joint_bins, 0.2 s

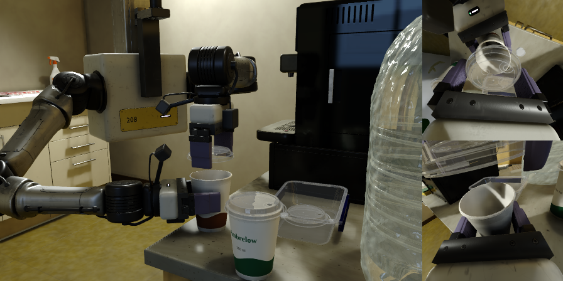R joints 46 45 -57 97 143 -18 98, 603 -130 828, 49 87 0, 87 -49 0, 64. L joints 97 -13 -90 41 96 -94 83, 608 -129 912, 0 0 -100, -48 88 0, 91. Torso joints 153. Base. Camera 1168 -543 1086, -79 58 -20, 59 81 -2

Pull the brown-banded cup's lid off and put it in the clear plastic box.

128 128 128 128 128 128 128 156 128 127 130 126 126 127 127 225 129 128 128 128
